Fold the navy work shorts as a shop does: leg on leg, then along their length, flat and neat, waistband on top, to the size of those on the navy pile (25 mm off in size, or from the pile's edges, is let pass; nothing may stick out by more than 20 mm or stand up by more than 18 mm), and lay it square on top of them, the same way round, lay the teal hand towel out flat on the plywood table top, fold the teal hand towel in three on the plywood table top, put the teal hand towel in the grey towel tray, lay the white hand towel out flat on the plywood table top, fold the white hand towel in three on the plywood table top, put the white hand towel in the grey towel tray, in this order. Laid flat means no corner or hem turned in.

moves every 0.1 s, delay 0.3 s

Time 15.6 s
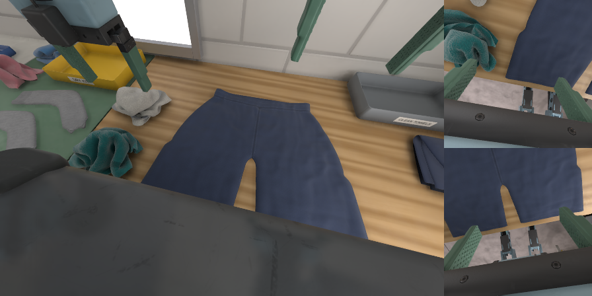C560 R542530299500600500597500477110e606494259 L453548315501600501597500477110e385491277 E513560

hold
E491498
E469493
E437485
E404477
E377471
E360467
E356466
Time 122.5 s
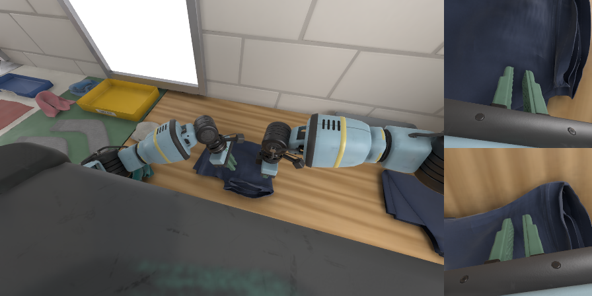C555 R545636313509600498474500403015e603553279 L515635322545588488473500404015e419597300 E515555

R500502500 L501502500
R500502500 L501503499
R501503500 L501502499
R501502500 L501502500
R500502500 L502502500
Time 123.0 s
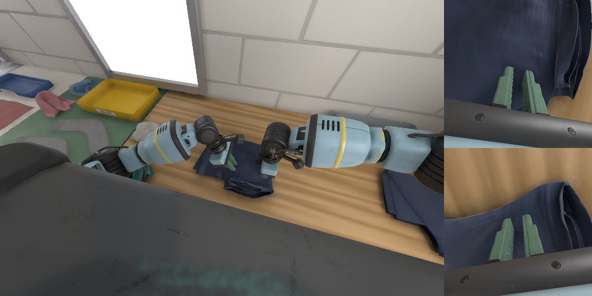C555 R545637313509600498474500403015e603553279 L515636322545588488474500404015e419597300 E515555

R500502500 L502502500
R500503498500500500510 L501502498500500500510
R499503496 L500502496
R499502495500500500511 L499502495500500500512
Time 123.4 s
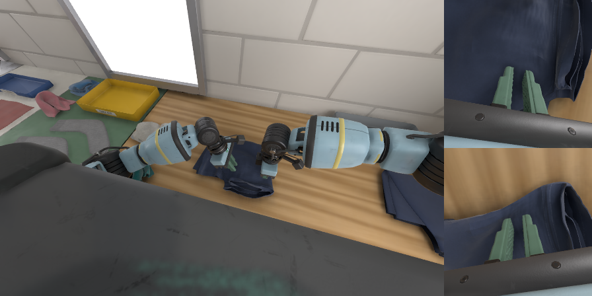C555 R545638313509600498474500403015e603554279 L516637321545588488473500404015e420598300 E515555

R499502495 L499502495
R499502494500500500510 L500503494500500500510
R499503494 L500503494
R499502495500500500509 L500502494500500500509
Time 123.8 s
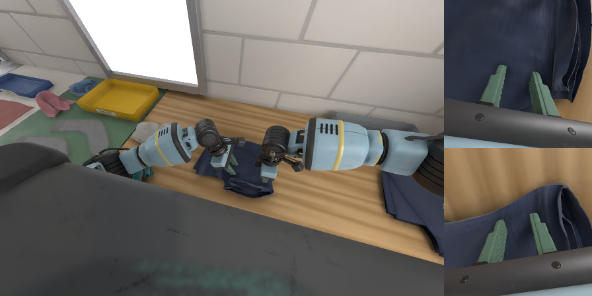C555 R545639311509600498474500403034e603554279 L515638320545588488474500404034e420598299 E515555

R499502495 L499502494
R498502495500500500510 L499502495500500500510
R498503495 L499502495
R499502495500500500509 L500502494500500500509
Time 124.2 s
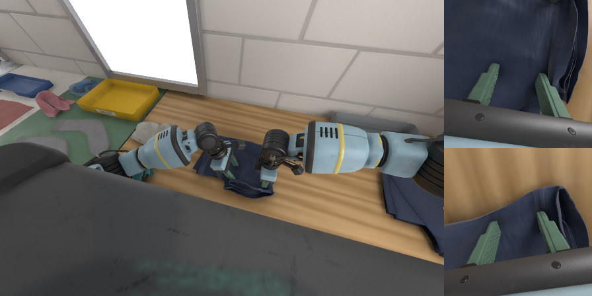C555 R544640309509600498474500403053e604555278 L516639317545588488474500404053e419599298 E515555

R499502495 L500503494
R499502494500500500510 L499503494500500500510
R499503494 L499502494
R499502495500500500509 L499501495500500501510
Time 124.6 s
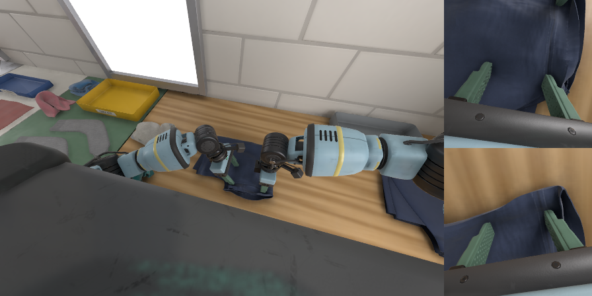C555 R544641307509600498474500403072e604556278 L515639315545588488474500404071e418600297 E515555

R499502495 L498502494
R499502494500500500510 L498502494499500500510
R499502494 L499502494
R499501494500500500510 L499502495500500500509
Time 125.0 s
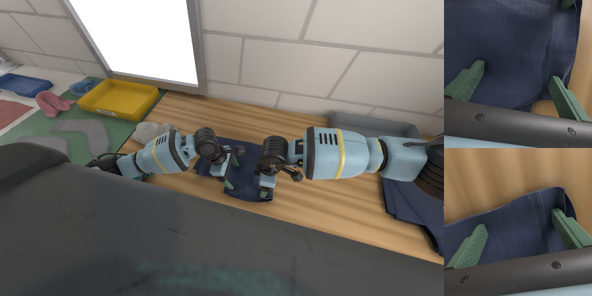C555 R543641305509600498474500403091e604556278 L515640313545589488474501404091e417601296 E515555

R499501494 L499502494
R499502496 L499502496
hold
hold
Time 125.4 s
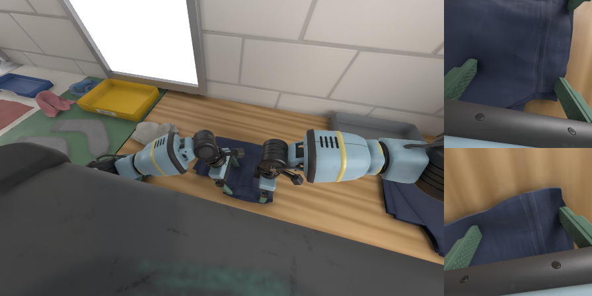C555 R542641303509600498474501403110e605556278 L514640311545588488474501404110e416601295 E515555

hold
R500492499 L497493500499500501500
R500481499 L494483502499500502500
R501472501499500500500 L490474505499499503500
R502468501498500501491 L487469508499498504491
